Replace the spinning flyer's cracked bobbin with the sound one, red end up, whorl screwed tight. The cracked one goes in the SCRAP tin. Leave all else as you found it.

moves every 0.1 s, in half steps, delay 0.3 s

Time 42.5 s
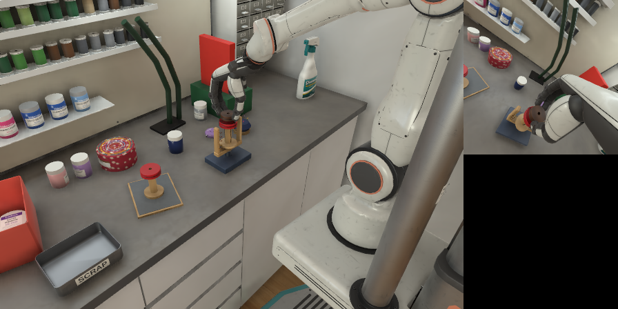C535 R500625480500600499431501572038t521537676i534597677m508597677r485561580l469559572e583517386

R500496500500454500500
R500496500498452501500
R500496500498450501500
R499496498498442501500
R499496498498430501500
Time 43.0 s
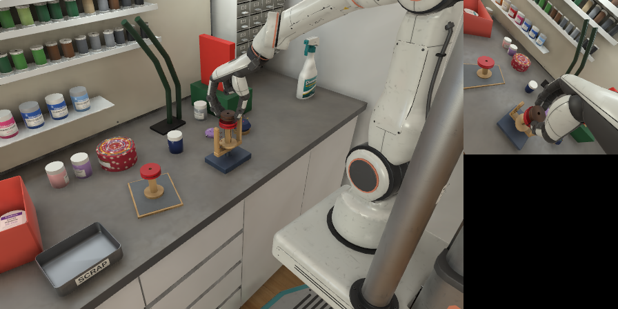C535 R500625480501600500408501538038t522537676i534597677m508597677r485561580l469559572e579517393

R499496498497418499500
R499498498497406499500
R499498498496398497500
R499498498496396497500
R501498497496404497500i497487497m500488496
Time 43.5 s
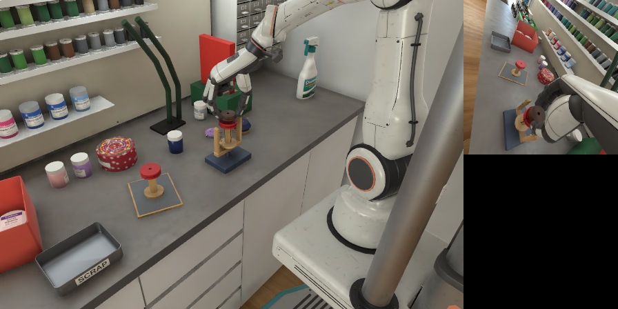C535 R500625481500600501403501474038t522537676i534597677m508596677r485561580l469559572e570521411

R501498497496440497500
hold
hold
R501498497498500496500
hold
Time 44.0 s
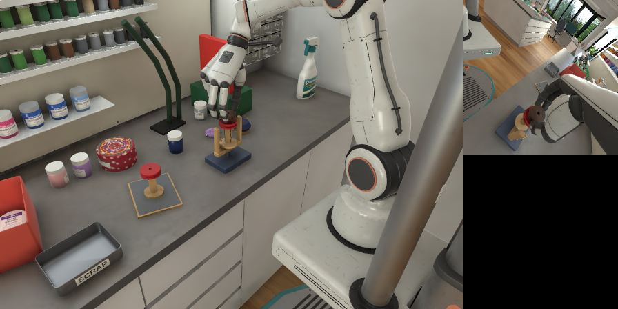C535 R500625481499600501448500414039t523537676i533597677m508596677r485561580l469559572e560528426

hold
Rt501521495i499490498m500492497
Rt500507498i500497499m500497499
R503498496t500499500i500501500m500501500
R503498496500508500500t500499500m500501500
R503498496500544500500t500499500i499502500m500502500
R503498496500582500500t500499500i500503500m500503500
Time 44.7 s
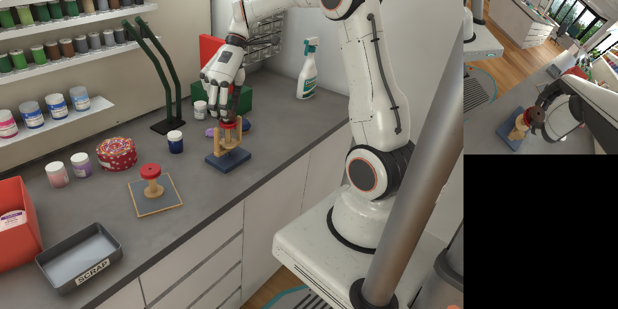C535 R499625481501600499449500414039t523536676i534597678m508596677r485561580l469559572e560529427

R505496497500602500500t500496500i500505500m500505500r500499502l500499502
R504496498501604502500t500495500m500505500r500500505l501497504
R504498498504596503500t499496500r500499506l501497507
R504498498504590503500t499498500r501495506l501499505
R504496498504578503500t499500500r500496506l500500503
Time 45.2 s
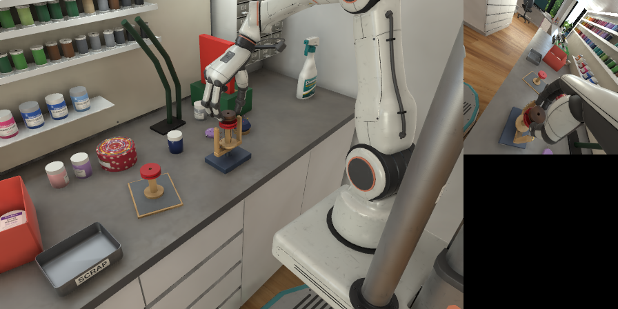C535 R500624480502600498408501460050t522531676i533602678m508601677r485560581l469558574e570521411

R504496498503564501500r500499506l501500502
R502498499503554501500r500501505l501500502
R501500497503550501500r500500503l501500502
R503500496504546500500r500500502l500500503
R502498499504540498500
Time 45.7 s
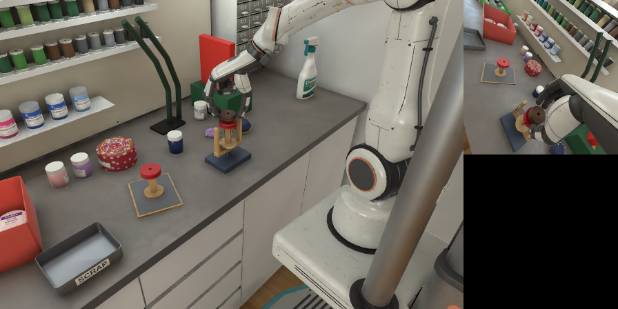C535 R500624480500600497406501533054t521529676i533604678m508604677r486557591l469556581e579517393

R502498499502534499500
R502500499502532499500l501500501
R502498499502532499500
R500498500502532499500
R502500499500532500500
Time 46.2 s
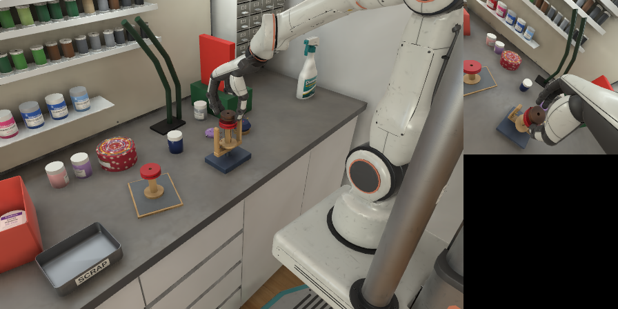C535 R500625480500600498426501567054t521529676i533604678m508604677r486557594l469556584e583517386

R502500499500532500500
R502498499502534499500
R500498500502534499500
R500498500502534499500
R500500500500534500500
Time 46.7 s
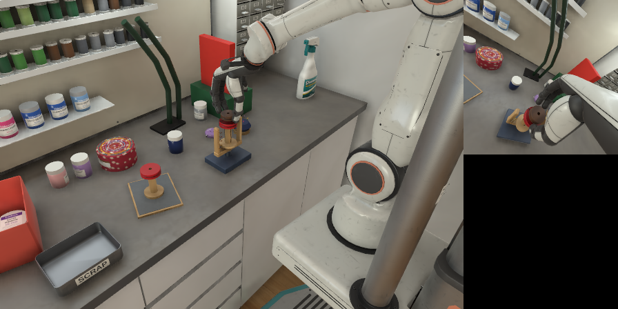C535 R500624480499600498447501585054t521529676i533604678m508604677r486557594l470556584e584517385

R500500500499536498500
R502500499499552498500
R500500500500568500500
R500500500500578500500
R500500500499588498500
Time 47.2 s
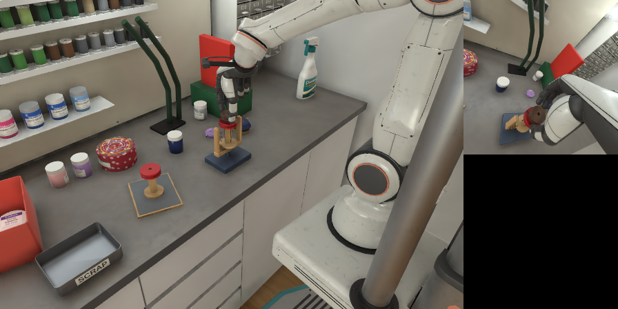C535 R500624480499600499483501598054t521529676i533604678m508604677r486557594l470556584e582517388

R499502498498598496500
R499502498498602496500
R501504497497604499500
R501504497497604499500
R502504499496606500500
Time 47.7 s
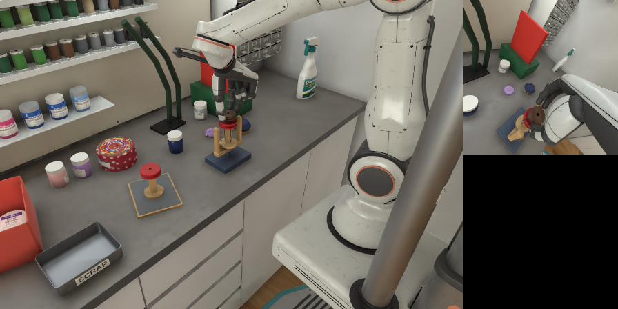C535 R500624481498600501553500585054t521529676i533604678m508604677r486557594l470556584e567519397

R502504499496604500500
R502502499496604500500
R501502497496606500500
R502502499496606502500
R502502499496604505500
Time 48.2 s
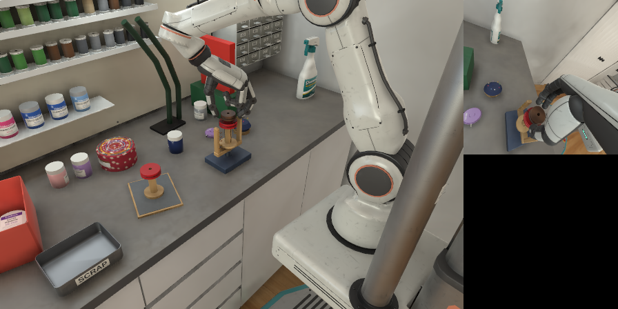C535 R500624481500600503600500502054t521529676i533604678m508604677r486557594l470556584e546528414

R502500499496594505500
R502498499497556504500
R502498499497518504500
hold
hold
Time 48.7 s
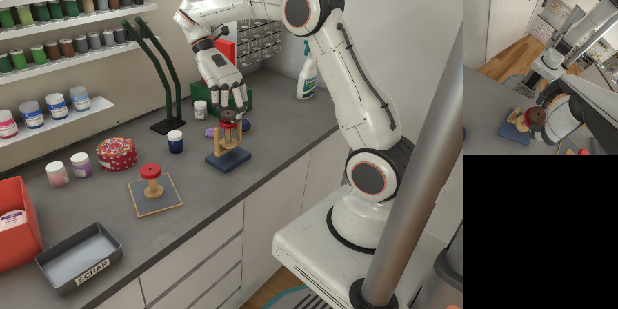C535 R500624481502600502553500415054t521529676i533604678m508604677r486557594l470556584e544537430

Rt500503500i500498500m501498500
Rt500509500i500493500m501492500
Rt500502500i501500500m500500501
Rt501511498i500496499m500496499r500500497l500500498
Rt502520495i499492498m499493497r500500496l500500496
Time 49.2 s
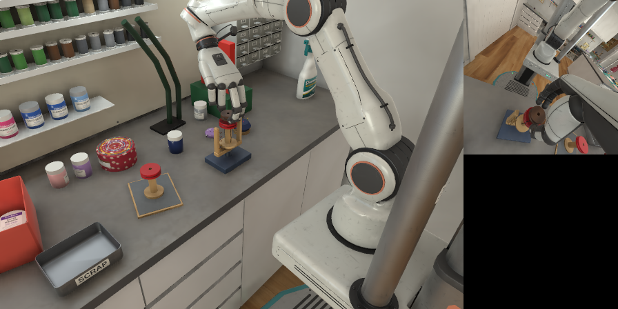C535 R500624480501600501551500414048t521532676i533601678m509601677r486557594l470556584e544537430

R501498497500492500500t502529492i498487497m499487495r500500496l501500496
R503498496500456500500i499490498m499490497r500500496l501501496
R503498496500416500500t502528493i499489498m500489497r500500496l501501497
R502498495502398499500r500501496l501501497
R503498496502394499500r500501496l500501497
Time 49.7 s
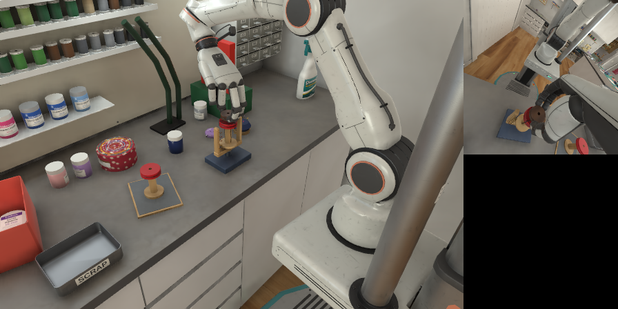C535 R500625481500600501563500422039t522537676i533597677m508597676r486557589l470556580e543537429

R503498496502394499500t501527492r500501496l500501497
R504498498501394497500
R504498498502394499500r499501497l500501497
R504496498502394499500
R504496498502394499500r499502498
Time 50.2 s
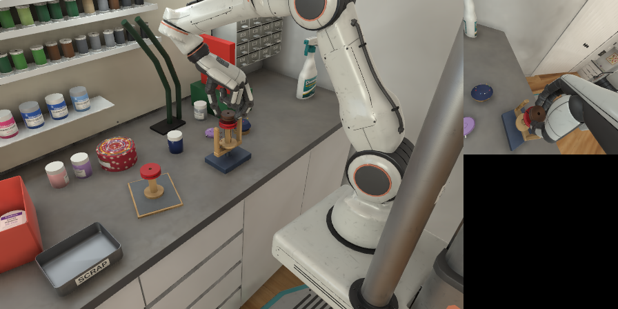C535 R499624480499600501600501499039t522537676i533597677m509597677r486558583l470558575e545530417

R504496500503394501500
R504496500503396501500
R503496501503400501500r500502498
R503496501501410502500
R503496501501420502500
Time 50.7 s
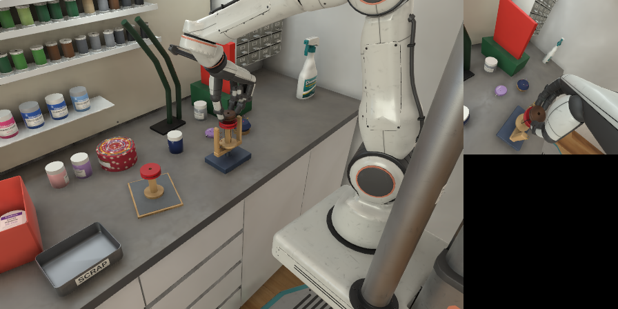C535 R500624480499600499554501584039t522537676i533597677m509597677r486560581l469559573e563520400

R503496501502428504500
R503496501502444504500
R503496501501458502500
R501498502501464502500
R501498502501464502500
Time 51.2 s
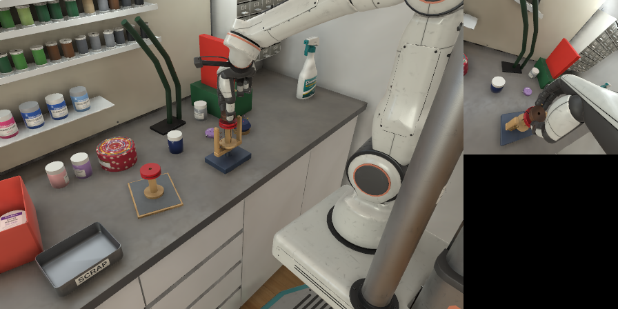C535 R500624480500600499476501597039t521537676i533597677m509597677r486561579l469559572e583517387

R501498502501466502500
R501498502501466502500
R501498502500466500500
R501498502498466501500
R501498502499466503500
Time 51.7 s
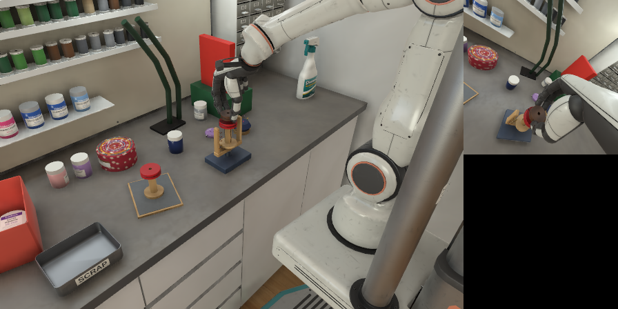C535 R500624480500600499448501585039t521537676i533597677m509597677r486561579l469559572e584517385

R500498500501468502500
R500498500500468500500
R501498502498466501500
R500498500498460501500
R500498500498454501500
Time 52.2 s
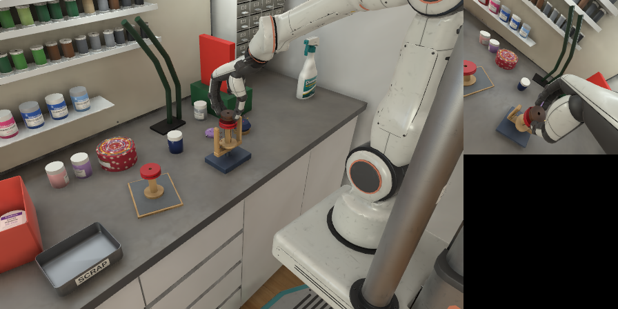C535 R500624480500600500424500565039t521537676i533597677m509598677r486561579l469559572e583517386

R498496501498452501500
R498498501498450501500
R500498500498442501500
R500498500498428501500
R498498501499416498500
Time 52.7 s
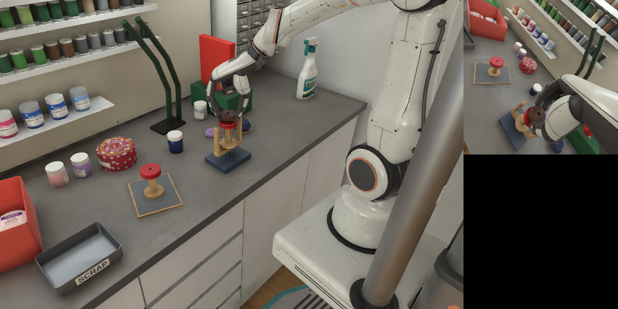C535 R500624480500600499403501524039t521537676i533597677m509597677r486561579l469559572e578517395

R497498499499406498500
R499498498497398499500
R499500498496396497500
R499500498495406496500
R499498498495446496500
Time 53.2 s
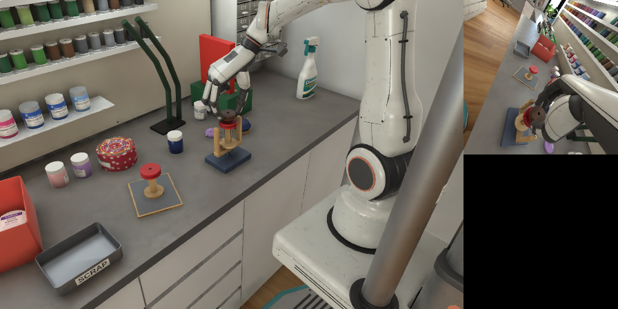C535 R500624480500600501416501445039t521537676i534597677m509598677r486561579l469559572e568523416

R499494498
R501492497
R501492497499500498500
hold
hold
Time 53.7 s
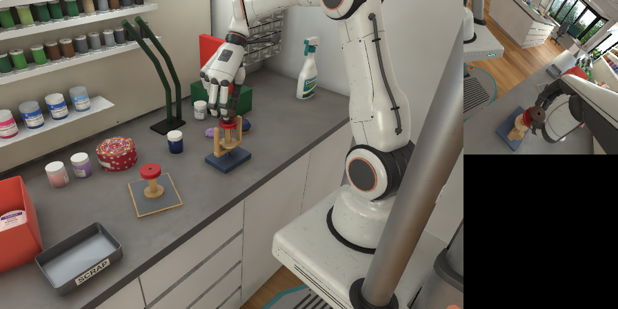C535 R500623481501600500449500414039t521537676i534597677m509598677r486561579l469559572e560528426

R501496497
R501484497
R501472497
R503456496
R504448498t503526493i498488497m500488496
R502446499
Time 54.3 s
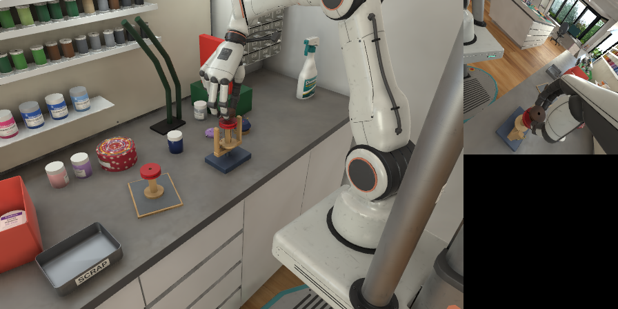C535 R499621481501600500449500414039t521537676i534597677m509598677r486561579l469559572e560528425

R502452499
R502470499
hold
hold
R502498499
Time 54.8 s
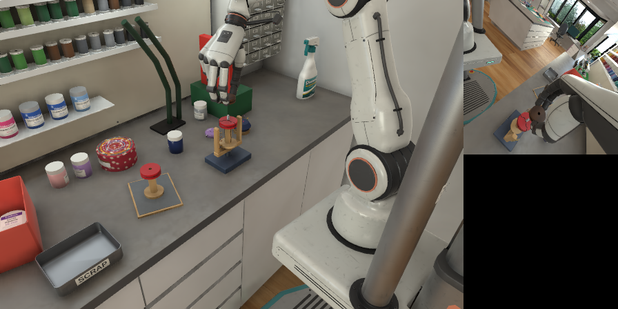C535 R500608480501600500449501414039t521537676i533597677m509598677r486561579l469559572e562526423

hold
R515500503500508500500
R537502509500522500500
R555500513500532500500
R560500513501536502500
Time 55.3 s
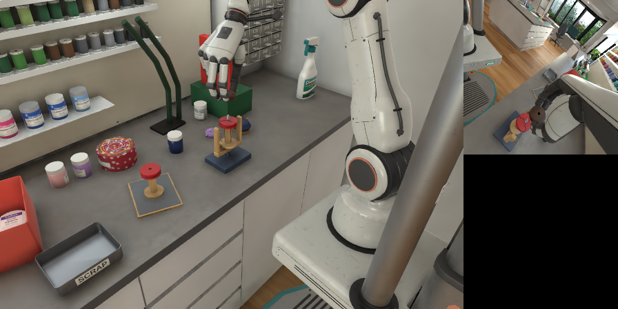C535 R500607480501600500449501414039t521537676i533597677m509598677r486561579l469559572e562527423

R558502514501536502500
R555502513500536500500
R553502514500536500500
R551504513500536500500
R550506512502536499500
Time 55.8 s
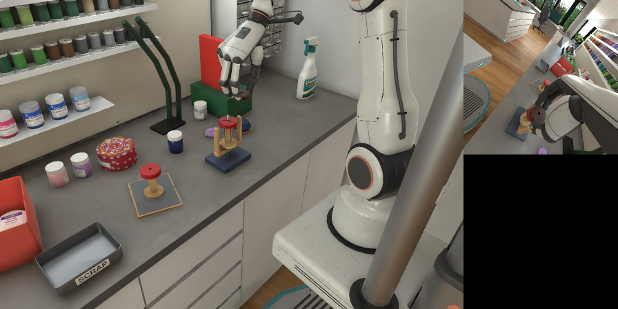C535 R514609484501600499424500435039t521537676i533597677m509598677r486561579l469559572e572522416

R549510510502536499500
R547514511502536499500
R542522511502536499500
R537528509502536499500
R533534507500536500500
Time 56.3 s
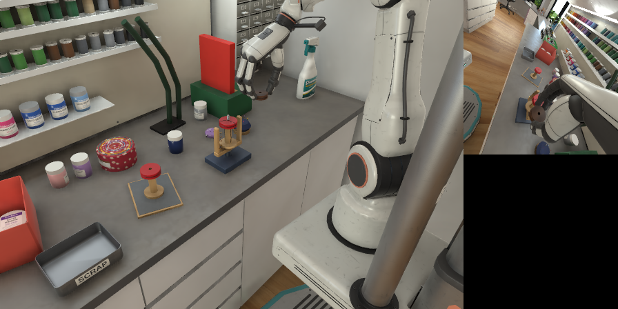C535 R527611488501600498406500465039t521537676i533597677m509598677r486561579l469559572e578519408

R526536506502536499500
R520542503502536499500
R514544501503536501500
R510548501503536501500
R504548500502536499500
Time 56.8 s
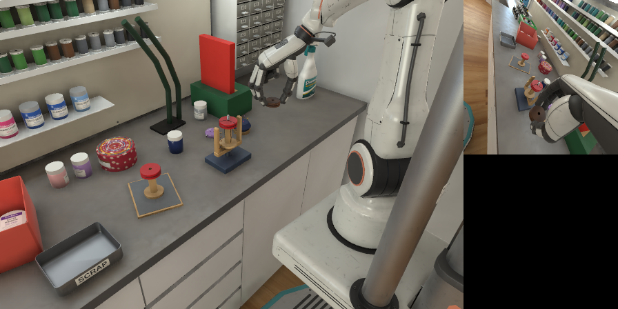C535 R536620491501600498400501500039t521537676i533597677m509598677r486561579l469559572e580518402

R502548499502536499500
R499548498504536500500
R499550498504536500500
R499550498502536499500
R499554498502536499500
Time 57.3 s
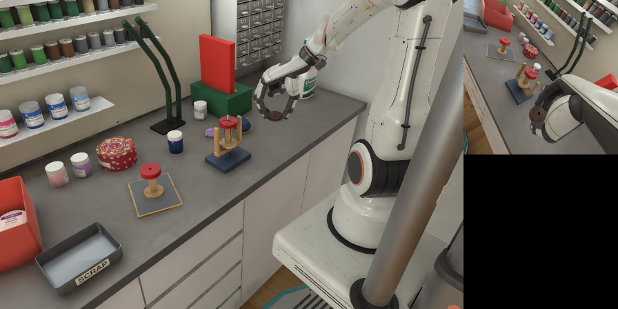C535 R538632491500600497405501531039t521537676i533597677m509598677r486561579l469559572e580518398

R497556499503536501500
R496556497503536501500
R499558498502530499500
R499560498504524498500
R499556498504516498500
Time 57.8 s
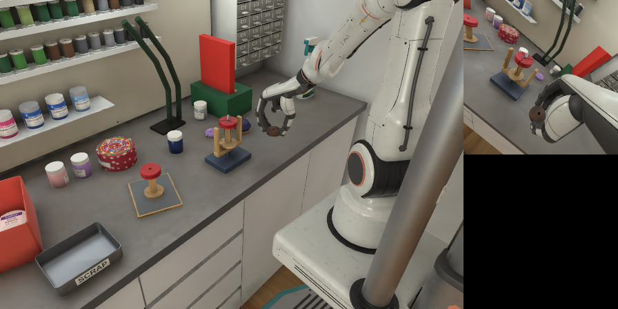C535 R538649491499600498424501565039t521537676i533597677m509598677r486561579l469559572e580518398

R499542498
R498528501
R499520498
R499514498
hold
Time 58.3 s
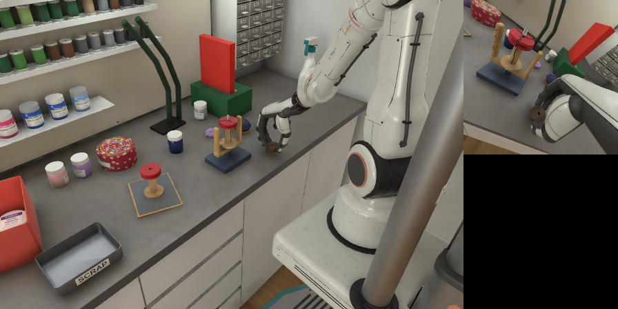C535 R538663491500600499436501577039t521537676i533597677m509598677r486561579l469559572e577519407

hold
Rt503521495i499490498m500490497
Rt501508498i499496499m500496499
Rt500499500i500501500m500501500
Rt500499500
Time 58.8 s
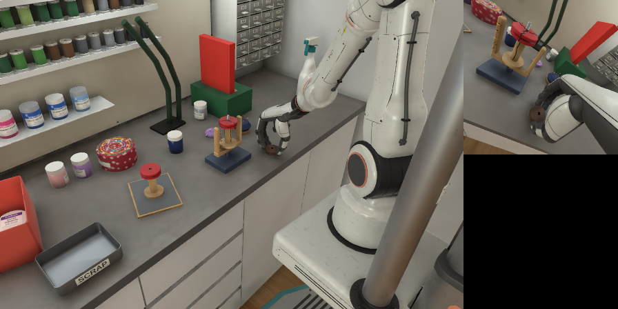C535 R538665491500600499436500577039t521537676i533597677m509597677r486561579l469559572e577519408

Rt500499500i500502500m500502500
R500498500t500498500i500502500m500502500
R500476500t500494500i500505500m500505500r500499501l500499501
R500450500t500488500i500511500m500511500r500498506l500499504
R501434497501498502500t500484500i500516500m500515500r500498505l500498504
R501428497498494501500i500511501m500511501r500498509l501498508
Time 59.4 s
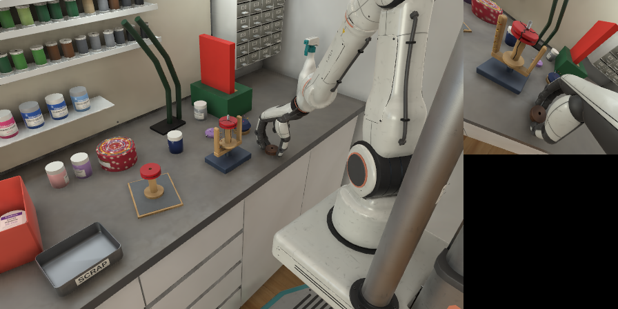C535 R538664491500600499436501576047t521533676i533601677m509602677r486561580l469559572e577519406

R500420500497492499500r500500506l501499505
R501410502499490498500i500501500r500500505l501500504
R502402499500488500500r500500503l500500502
R502400499498486501500r500499504l500500502
R496402497497486499500r500499502l500500502
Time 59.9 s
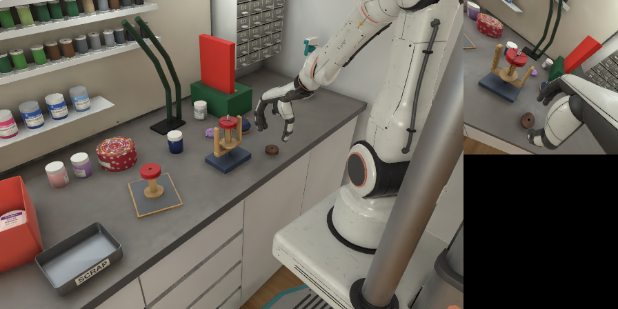C535 R538643491499600500431500573078t521517676i533616678m509616678r486559590l469556581e581517390

R485406494497486499500r500499502
R465414490497486499500l501499501
R440428485497484499500l501499501
R420452478498484501500
R410476474498486501500
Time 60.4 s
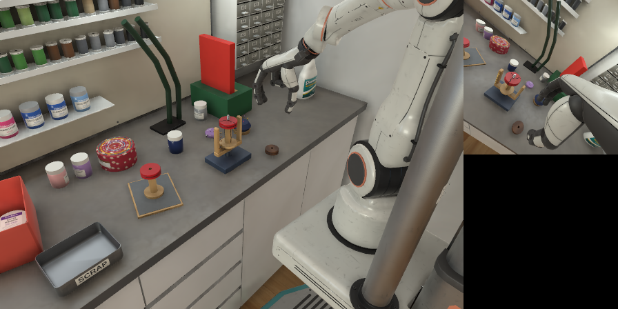C535 R534617490500600500423500563078t521517676i533616678m509616678r486557594l469556584e583518378

R405490472498486501500
R403498473499484503500
R414510476499486503500
R432528480499490503500
R457540487500492504500
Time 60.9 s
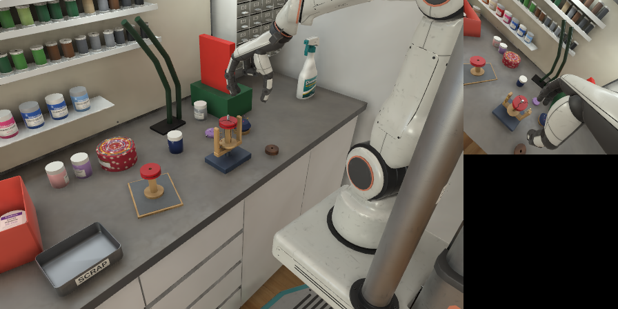C535 R510610483501600499415502552078t521517676i533616678m509616678r486557594l470555584e584517382

R480544493500494504500
R494532497
R500514500501498502500
hold
R502500499
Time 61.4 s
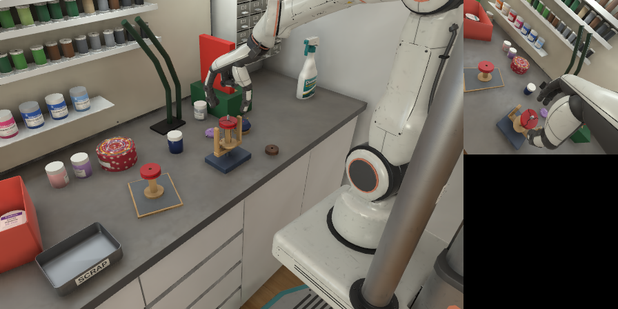C535 R500619480500600498411501546078t521517676i533616678m509616678r486557594l470555584e581517388

hold
hold
R502520499t500504501i500497501m500497500
R501538497t500509501i500492501m500491500
R499544498t500512500i500488500m500488500
R500538500t500511500i500487500m500488500
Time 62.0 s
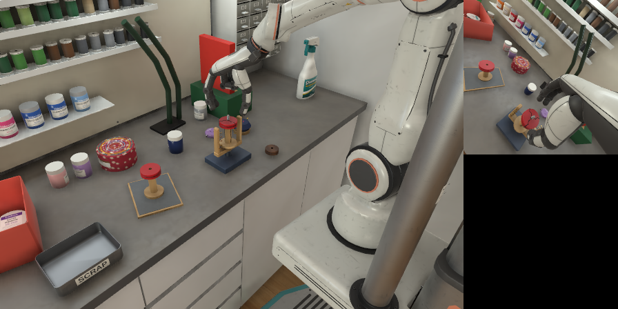C535 R500620480500600499411500545078t521517676i533616678m509616678r486557594l470555584e581517389

R502530499t500510500i500494500m500494500
R502520499t500502500i500494500m500494500
R502512499t500503499i500496499m500496499r500500499
Rt501515497i499491498m500491497r500500496l500501497
Rt502527494i498488497m500488496l501501496
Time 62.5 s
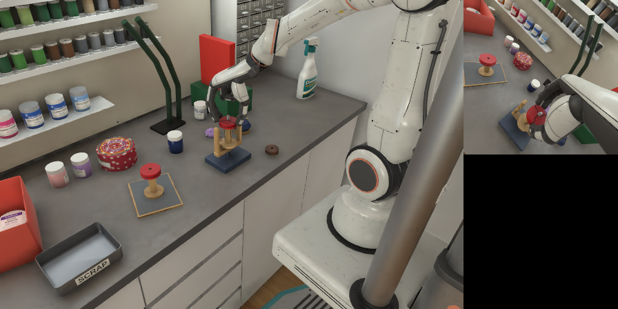C535 R500630480500600499411501545052t521530677i534602679m509603678r486557594l470555584e578517393

Rt502530493i498487497m500487496r500500496
Rt503531492i498485496m500485495r500500496l501501496
Rr500500496
Rr500501496l500501497
Rr500501496l500501497
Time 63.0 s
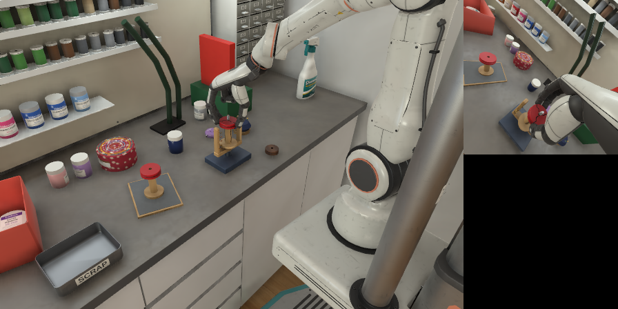C535 R500631480500600499411501545049t521530677i534600678m509601678r486557590l470556581e578517393

hold
Rr499501496l500501497
hold
Rt502530493i498485497r499501497l500501497
hold
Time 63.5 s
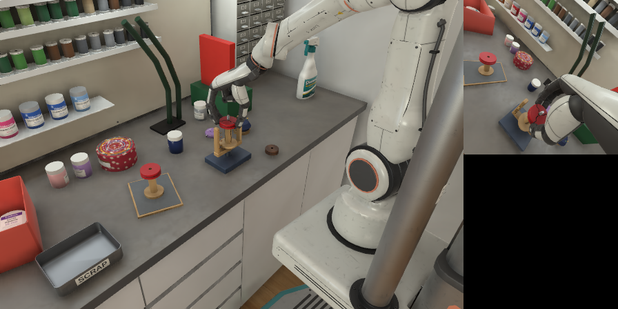C535 R500631480500600499411501545048t521531676i534599678m509601678r486558584l470558575e578517393

Rt502529493r500502499
R502492499
R502478499t503527494i498486497m499486496r500502499
R502460499t503526494
R502446499i498487497m500487496
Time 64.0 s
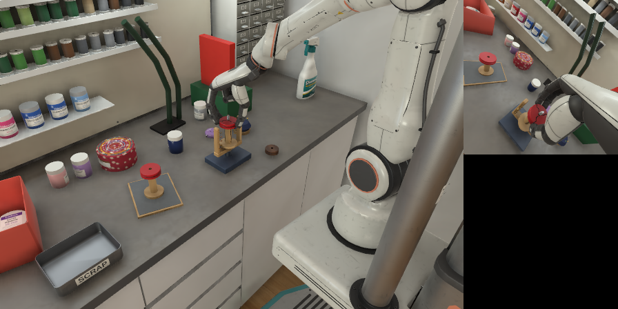C535 R500631480500600499411501545048t521531677i534599678m509601678r486559580l469559572e578517393

R502436499t502525494
R502430499
R502428499t502524494
R502430499
R502434499
